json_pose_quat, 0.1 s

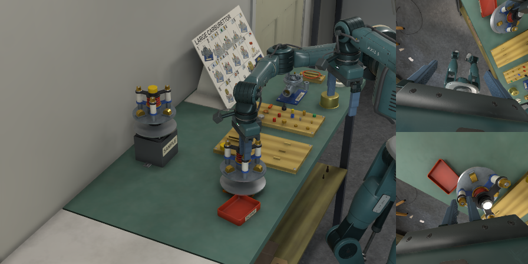R 558 -62 172, 0 0 -100, 3 -100 0, 23. L 340 93 393, 0 0 -100, 0 -100 0, 110. Base. Camera 1136 1393 1198, -24 -82 -52, -96 29 -2
{"right": {"position": [0.558, -0.062, 0.172], "rotation": [0.002, -1.000, -0.014, 0.001], "gripper": 0.023}, "left": {"position": [0.340, 0.093, 0.393], "rotation": [0.001, 1.000, 0.000, 0.000], "gripper": 0.110}, "base": [0.000, 0.000, 0.000]}

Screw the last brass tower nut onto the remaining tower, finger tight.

{"right": {"rotation": [0.002, -1.000, -0.011, 0.001], "gripper": 0.008}}
